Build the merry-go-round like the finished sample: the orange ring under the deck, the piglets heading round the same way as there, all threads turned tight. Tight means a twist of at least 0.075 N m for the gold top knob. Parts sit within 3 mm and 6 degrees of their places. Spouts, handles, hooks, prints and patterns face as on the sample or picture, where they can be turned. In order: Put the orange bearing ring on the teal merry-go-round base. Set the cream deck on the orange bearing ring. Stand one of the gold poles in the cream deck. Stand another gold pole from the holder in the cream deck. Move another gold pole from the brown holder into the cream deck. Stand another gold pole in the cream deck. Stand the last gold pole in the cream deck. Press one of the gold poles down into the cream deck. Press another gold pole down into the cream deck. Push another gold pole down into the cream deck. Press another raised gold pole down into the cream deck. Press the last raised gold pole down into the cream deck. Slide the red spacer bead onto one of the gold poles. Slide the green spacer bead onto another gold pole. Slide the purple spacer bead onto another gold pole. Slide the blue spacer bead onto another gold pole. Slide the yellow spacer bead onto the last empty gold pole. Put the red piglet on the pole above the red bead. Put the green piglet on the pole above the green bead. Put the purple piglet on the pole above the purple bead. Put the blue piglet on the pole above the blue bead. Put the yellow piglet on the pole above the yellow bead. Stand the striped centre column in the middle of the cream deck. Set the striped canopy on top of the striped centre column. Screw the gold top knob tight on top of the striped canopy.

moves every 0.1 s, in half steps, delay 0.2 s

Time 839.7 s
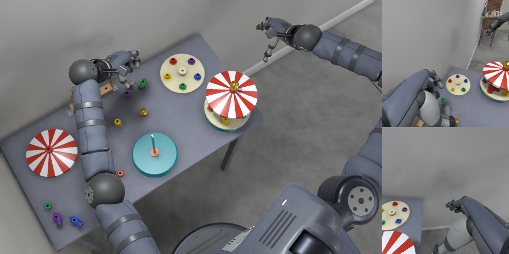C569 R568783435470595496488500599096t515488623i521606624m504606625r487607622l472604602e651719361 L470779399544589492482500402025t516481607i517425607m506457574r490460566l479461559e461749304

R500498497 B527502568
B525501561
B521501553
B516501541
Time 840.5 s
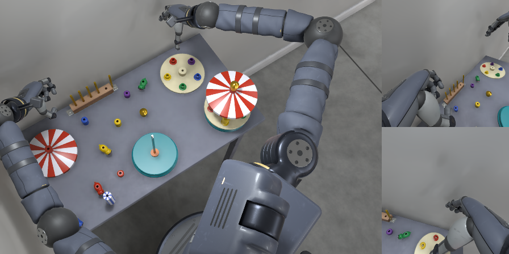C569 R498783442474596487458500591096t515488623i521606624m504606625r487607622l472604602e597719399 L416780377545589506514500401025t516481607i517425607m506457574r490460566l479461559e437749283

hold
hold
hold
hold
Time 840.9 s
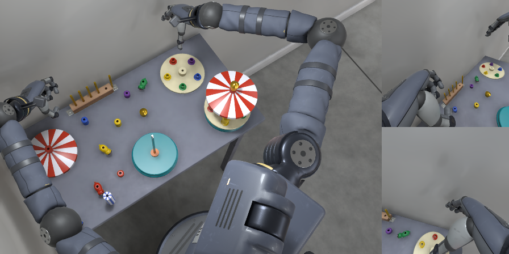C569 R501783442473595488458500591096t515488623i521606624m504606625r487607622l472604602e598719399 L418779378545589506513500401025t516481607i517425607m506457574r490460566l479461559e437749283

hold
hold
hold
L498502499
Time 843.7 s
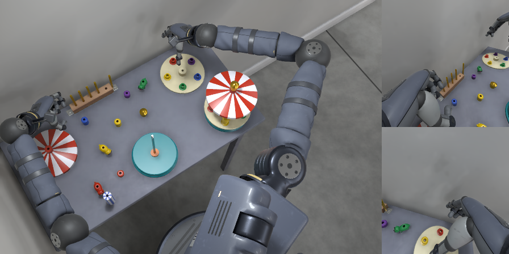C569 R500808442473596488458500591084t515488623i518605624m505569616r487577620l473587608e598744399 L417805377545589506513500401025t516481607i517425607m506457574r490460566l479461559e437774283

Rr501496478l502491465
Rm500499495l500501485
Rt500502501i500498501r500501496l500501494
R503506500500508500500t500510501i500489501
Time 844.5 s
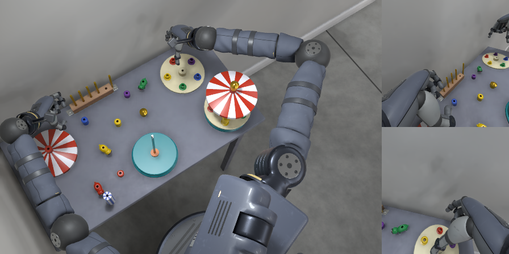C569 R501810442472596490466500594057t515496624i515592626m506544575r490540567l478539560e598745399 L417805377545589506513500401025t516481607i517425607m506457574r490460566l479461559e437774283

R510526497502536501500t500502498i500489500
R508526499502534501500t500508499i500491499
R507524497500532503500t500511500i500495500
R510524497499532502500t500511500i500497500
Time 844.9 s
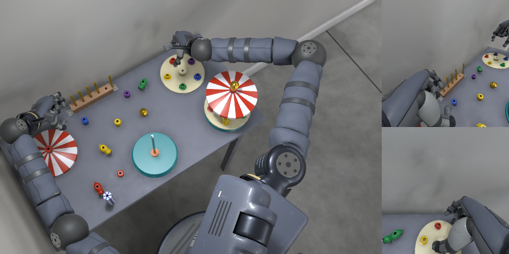C569 R503815441470595496488500599043t515504625i515581626m506544575r490540566l478539560e596746399 L417805377545589506513500401025t516481607i517425607m506457574r490460566l479461559e437774283

R508524496500530500500t500503500i500495500m500500499r500500499
R507522497500530500500i500499500
R507522497500530500500t500499500i500499500e471500506
R508524496500532500500t500511499i500491499m500500499r500500499l501500499e465500507
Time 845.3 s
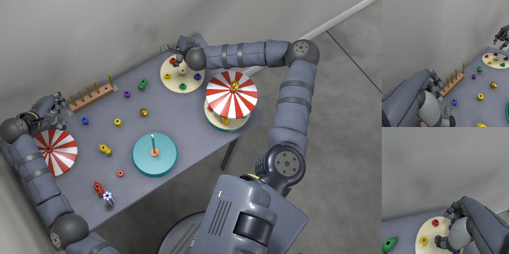C569 R504820441468595504512500599029t515515624i516575625m506544575r490540566l478539560e592748401 L417805377545589506513500401025t516481607i517425607m506457574r490460566l479461559e437774283

R510526497500536500500t500502500i500501500m500500501r500500501l501500500
R510528497502536501500t500503500m500500501
R508528496502536501500r500500501
R508526496500536500500i499502500
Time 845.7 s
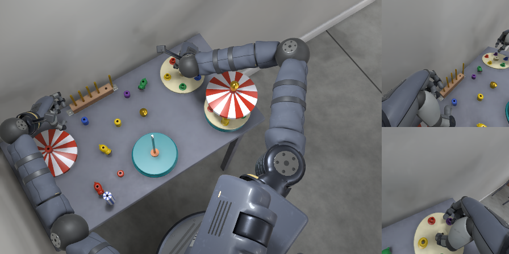C569 R506826441470595513539500592023t515519624i516571625m506544574r490540566l479539559e585749402 L417805377545589506513500401025t516481607i517425607m506457574r490460566l479461559e437774283

R507526497500536500500
R507528497502536501500
R507528497502536501500
R507526497500534500500e466512500
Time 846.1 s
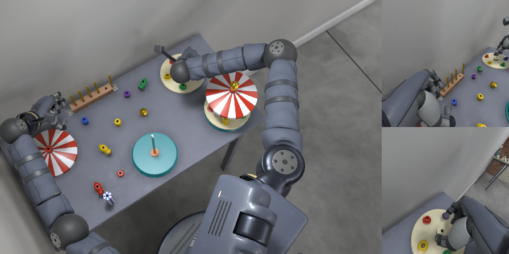C569 R508832440474594521562500578026t515518624i515575625m506544575r490540566l479539560e577752403 L417805377545589506513500401025t516481607i517425607m506457574r490460566l479461559e437774283

R508526496500534500500e464512499
R507528497500528500500e470514498
R504532498500520500500e472518498
R503530500500510500500
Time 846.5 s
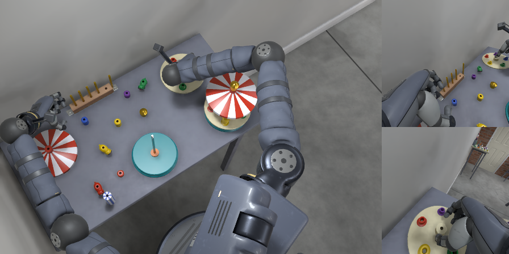C569 R510838440480594527580500560026t515518624i515575625m506544575r490540566l479539560e570755403 L417805377545589506513500401025t516481607i517425607m506457574r490460566l479461559e437774283

R503522500500504500500
R500512500
hold
hold
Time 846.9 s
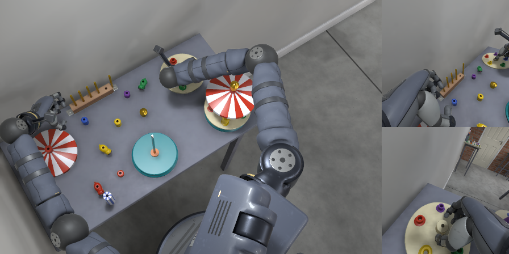C569 R511844440482594529584500554026t515518624i515575625m506544575r490540566l479539560e566759403 L417805378545589506513500401025t516481607i517425607m506457574r490460566l479461559e437774283

hold
R500506500
R501512498t500505500i500496500
Ri500495500
R500502500t500505500i500495500
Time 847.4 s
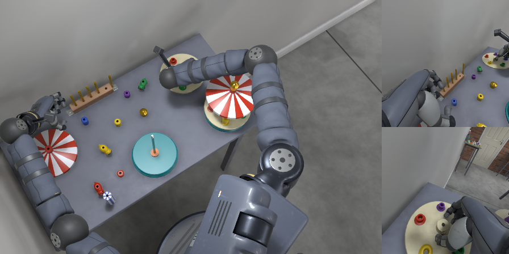C569 R510845440482594529584500554026t515518624i515575625m506544575r490540566l479539560e565759403 L417805377545589506513500401025t516481607i517425607m506457574r490460566l479461559e437774283

Rt500504500i500495500
Rt500504500i500495500
Rt500504500i500495500
Rt499500500i500499500
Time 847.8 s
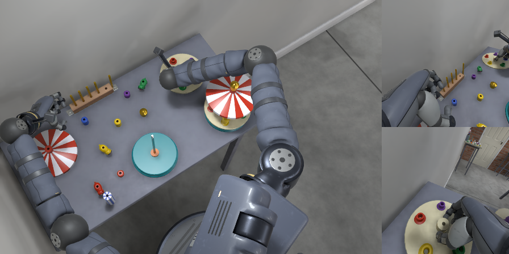C569 R510846440482594529584500554018t515524624i515570625m506544574r490540566l479539560e565760403 L417805377545589506513500401025t516481607i517425607m506457574r490460566l479461559e437774283

Rt500510497i501490497m500500498r500500498l500500499
Rt501520494i503480493m500500497r500500497l500500497
Rt503528490i504473489
Ri504474490m500500497r500500497
Rt504527491m500500497r500500497l501500498
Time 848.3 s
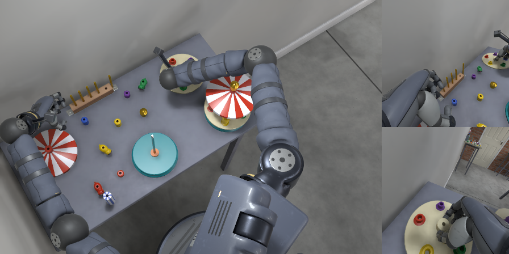C569 R510846440482594529584500554013t515527624i515567625m506544573r490540565l479539559e565760403 L417805377545589506513500401025t516481607i517425607m506457574r490460566l479461559e437774283

Rm500500497l501501498
Rm500500497r500500497l501501498
Rm500500497r500500497l500500498
R500496500
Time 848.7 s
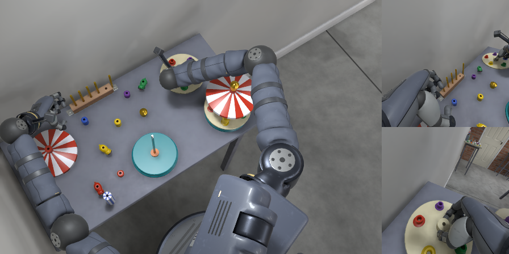C569 R510846440482594529584500554012t515527624i515566625m506544569r491540561l479540555e565760403 L417805377545589506513500401025t516481607i517425607m506457574r490460566l479461559e437774283

R500478500m500500497r499501497l500500498
R500458500500496500500
R500450497500484500500m500500497l500501498
R502450494500472500500
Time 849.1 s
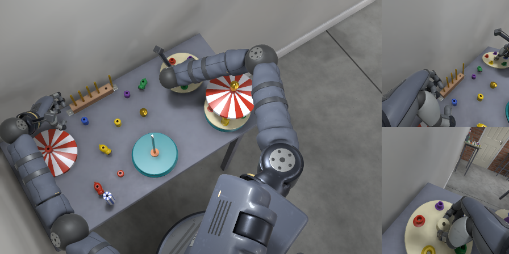C569 R510844440482594529584500554012t515527624i515566625m506544566r491540559l479540553e565759403 L417805378545589506513500401025t516481607i517425607m506457574r490460566l479461559e437774283

R499456487500468500500e540472502
R496462478500468500500m500501499r500502499l500501499e539474500
R491468471500468500500e533482499
R490468469500468500500e536484498
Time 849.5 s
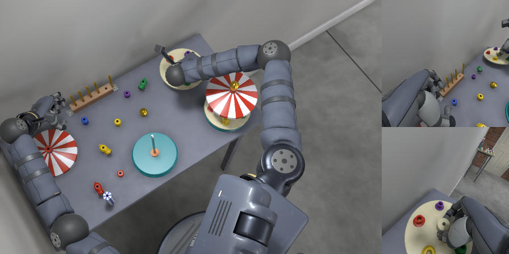C569 R510834439477594525574500568012t515527624i515566625m506544563r490541557l479541552e573754403 L417805377545589506513500401025t516481607i517425607m506457574r490460566l479461559e437774283

R491468467500468500500e536482498
R491468467500468500500e535486495
R491466467500466500500e541488494
R491464464499464502500e537486492
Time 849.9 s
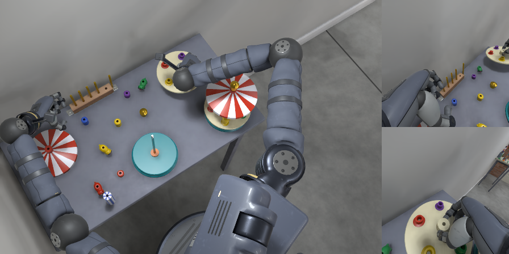C569 R508826431471594518552500585013t515527624i515566625m506545563r490543556l478542551e581750403 L417805377545589506513500401025t516481607i517425607m506457574r490460566l479461559e437774283

R490464461500462500500e540490492
R488462462500462500500e540490492
R489462463500462500500
R489462463500462500500
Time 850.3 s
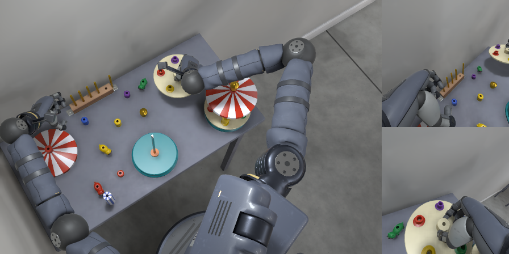C569 R506819424468594511531500595013t515527624i515566625m506545563r490543556l478542551e589747401 L417805377545589506513500401025t516481607i517425607m506457574r490460566l479461559e437774283

R490464461500462500500
R488464462499464502500
R488464462499464502500
R488464462500462500500
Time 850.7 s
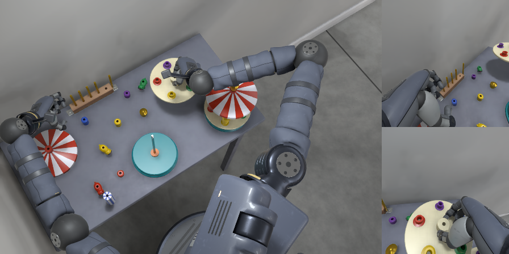C569 R503810414466594500499500600013t515527624i515566625m506545563r490543556l478542551e597746399 L417805377545589506513500401025t516481607i517425607m506457574r490460566l479461559e437774283

R488466462500462500500
R489466460500462500500
R487468459500462500500
R486470458500462500500
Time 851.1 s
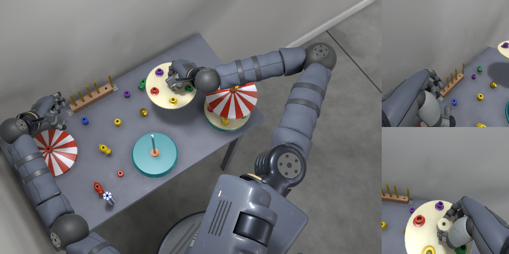C569 R500803406467594491471500596013t515527624i515566625m506545563r490543556l478542551e602745397 L417805377545589506513500401025t516481607i517425607m506457574r490460566l479461559e437774283

R486472458499462502500
R487474456499462502500
R488474455500462500500
R486474454500464500500t505527490e497486500
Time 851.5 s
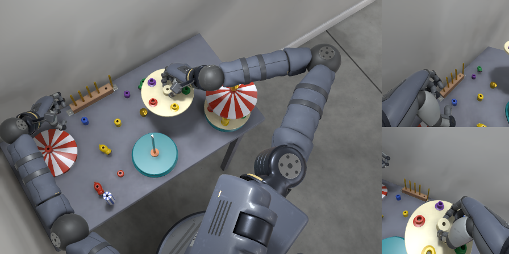C569 R497797396471594482445500584013t515527624i515566625m506545563r490543556l478542551e605745396 L417805377545589506513500401025t516481607i517425607m506457574r490460566l479461559e437774283

R483478454500464500500
R483480454500462500500
R485480452498462499500
R485480452500462500500
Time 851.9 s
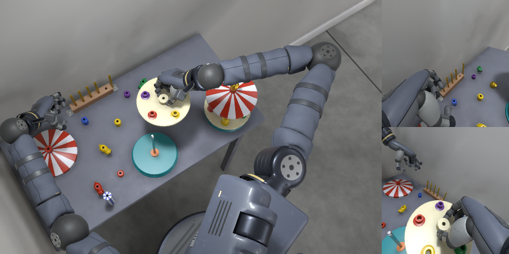C569 R494792386477594475424499566013t516528624i515566625m506545563r490543556l478542551e604743396 L417805377545589506513500401025t516481607i517425607m506457574r490460566l479461559e437774283

R485480452500462500500
R484482450500462500500
R484482450500462500500
R483482451500462500500
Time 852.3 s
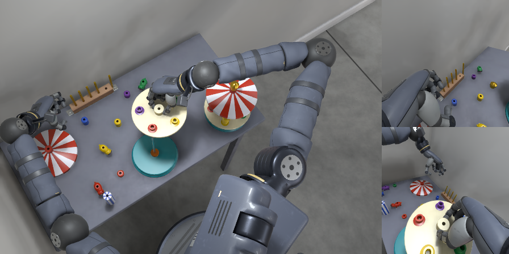C569 R492788377485594470410500545012t516528624i515566625m506545563r490543556l478542551e600741397 L417805377545589506513500401025t516481607i517425607m506457574r490460566l479461559e437774283

R485482452499464502500e464480506
R486484454499464502500
R488496462500462500500
R489510470500464500500
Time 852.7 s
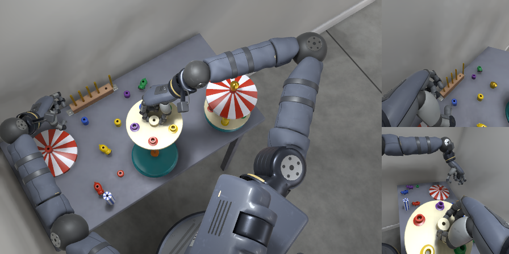C569 R488785366494594467402500518012t516528624i515566625m506545563r490543556l478542551e593737399 L417805377545589506513500401025t516481607i517425607m506457574r490460566l479461559e437774283

R493524483500470500500
R496532492500478500500
R500530497499486502500
R501520498
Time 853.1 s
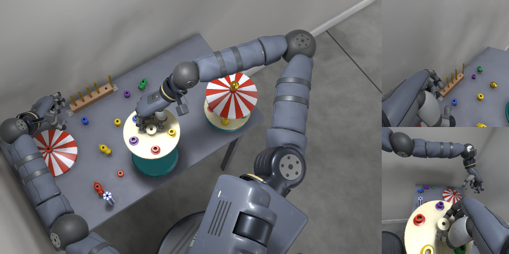C569 R486787359503594467401500490012t516528624i515566625m506545563r490543556l478542551e586737401 L417805377545589506513500401025t516481607i517425607m506457574r490460566l479461559e437774283

R502510501500498500500
hold
hold
hold
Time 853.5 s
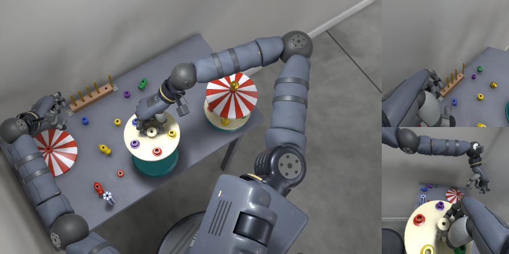C569 R486791359504594466401499485012t516528624i515566625m506545563r490543556l478542551e584739402 L417805377545589506513500401025t516481607i517425607m506457574r490460566l479461559e437774283

R500504500
R500510500
R500512500499500502500t502526491
R500510500
R501510498
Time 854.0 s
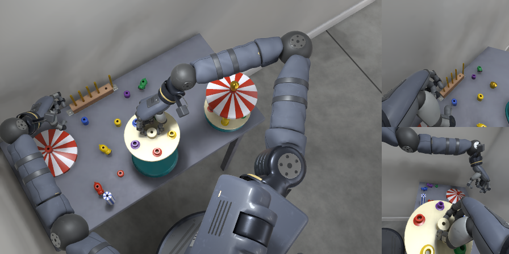C569 R486793359505594466401499485012t516528624i515566625m506545563r490543556l478542551e584740402 L417805377545589506513500401025t516481607i517425607m506457574r490460566l479461559e437774283

R501510498
hold
hold
hold
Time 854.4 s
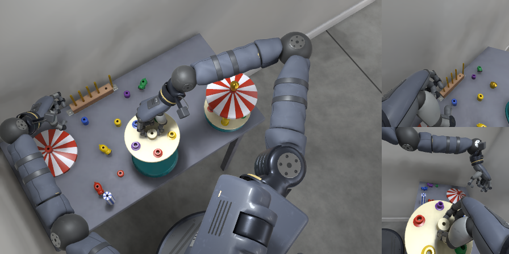C569 R486795359504594466401499485013t515528624i515566625m506545563r490543556l478542551e584741402 L417805377545589506513500401025t516481607i517425607m506457574r490460566l479461559e437774283

R500516500501500498500
R500538500e492504501
R501556498
R500564500
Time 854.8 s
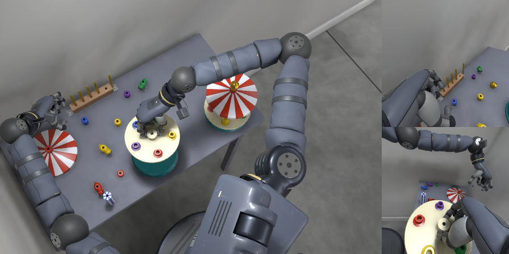C569 R486796359504594466401499485013t515528624i515566625m506545563r490543556l478542551e584741402 L417805377545589506513500401025t516481607i517425607m506457574r490460566l479461559e437774283

R500574500
R501580498
R500582500e476522503
R500580500e478522504
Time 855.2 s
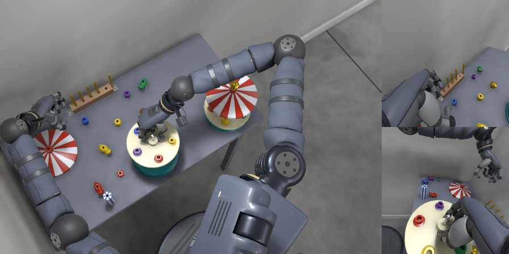C569 R486813359505594466401500485013t515528624i515566625m506545563r490543556l478542551e581745403 L417805377545589506513500401025t516481607i517425607m506457574r490460566l479461559e437774283

R500578500
R500574500
R502556501t504527490
R500536500t503520494i503481494
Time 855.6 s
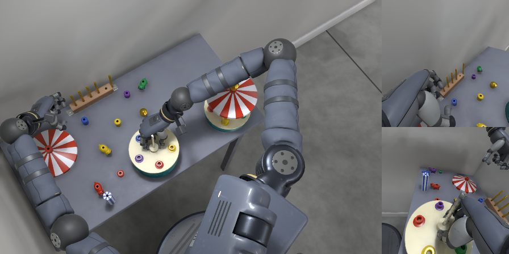C569 R486830359505594466401500485013t515528624i515566625m506545563r490543556l478542551e577751403 L417805377545589506513500401025t516481607i517425607m506457574r490460566l479461559e437774283

R500516500500500500500t501507499i501493499
Rt500499500i500501500
Rt500498500i500502500
Rt500497500i500503500
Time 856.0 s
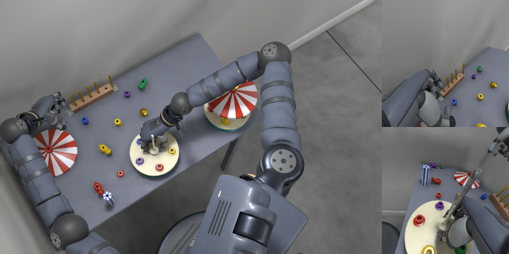C569 R486837359505594466401500485014t515527624i515567625m506545563r490543556l478542551e574756403 L417805377545589506513500401025t516481607i517425607m506457574r490460566l479461559e437774283

Rt500496500i500503500
Rt500492500i500507500m500499505r500499502l500500503
R501500498t500494500i500505500m500499506r500498506l500499503
Rm500500506r500500505l501498506
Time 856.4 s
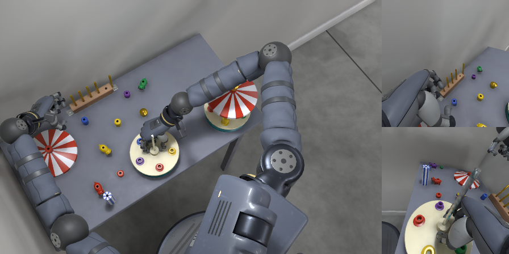C569 R486837359505594466401500485019t515523624i515571625m506545563r490543556l478542551e574756403 L417805377545589506513500401025t516481607i517425607m506457574r490460566l479461559e437774283

Rm500500506r500499503l500499504
Rm500500505r500500502l500500503
Rm500499504r500500502l500500502
Rr500500502
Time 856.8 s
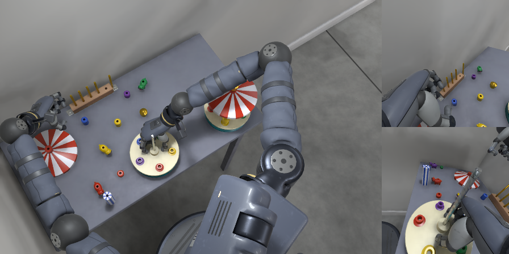C569 R486837359505594466401500485026t514518624i515575625m506544570r490541561l478540556e575756403 L417805377545589506513500401025t516481607i517425607m506457574r490460566l479461559e437774283

Rm500500501r500500502
Rm500500501r500500502l501500501
R500496500i500501500r500500502
R499480502
R498462506500502500500t500504500i500496500r500499501l500499501
R497458518498512499500t500512500i500488500
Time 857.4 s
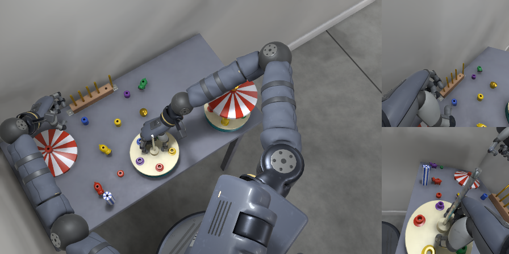C569 R486837359505594466401500485026t514518624i515575625m506543574r490541565l479540559e575755403 L417805377545589506513500401025t516481607i517425607m506457574r490460566l479461559e437774283

R495464531496522499500e520476499
R491472540496526499500t501502500i501498500e523480499
R487476542497528500500t501506499i501494499m500500498r500500499l500500499e516486499
R481480545497530500500t501500500i500499500m499500500r500500501l501500500
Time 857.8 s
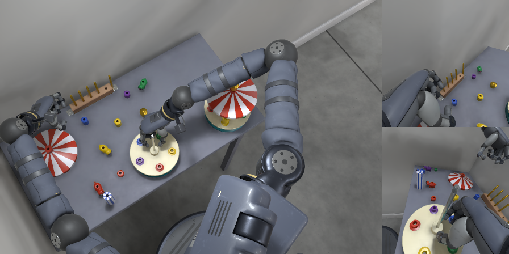C569 R486829363502593464400500494013t514527624i515567625m506543574r490540566l479539560e578752403 L417805377545589506513500401025t516481607i517425607m506457574r490460566l479461559e437774283

R477482547494532501500t500504499i500494499m500500499r500500499l500500499
R470484550494534501500t500507498i501492498m500500498r500500498l501501498
R466486552496534502500t500499500i499500500m500500501r499500500l500501500
R465486554496534502500t500503500i500498500m500500501r500501500
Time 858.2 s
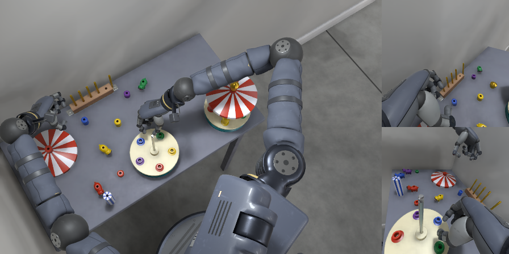C569 R482824373494592462401500516009t515529624i515564625m506543573r490540566l479539559e581749403 L417805377545589506513500401025t516481607i517425607m506457574r490460566l479461559e437774283

R465488554495536504500t500498502i499504502m500500502r500500502l500500502
R463488552495536504500t500501500i500499500r500500501l500499500e486500502
R465490554494536501500t500498501i500502501l500499500
R463490552496536502500t500499500i500501500
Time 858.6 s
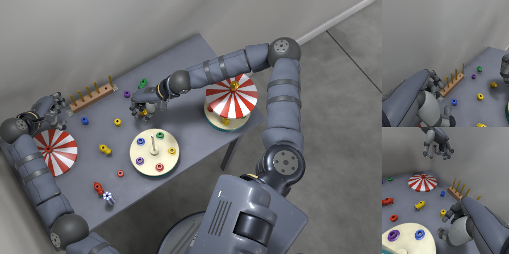C569 R475821383484591461407499538005t515532623i516561625m506543574r490540565l479540559e579750403 L417805377545589506513500401025t516481607i517425607m506457574r490460566l479461559e437774283

R463494552496536502500
R465496554495538504500
R465496554497538505500
R463498552498536506500
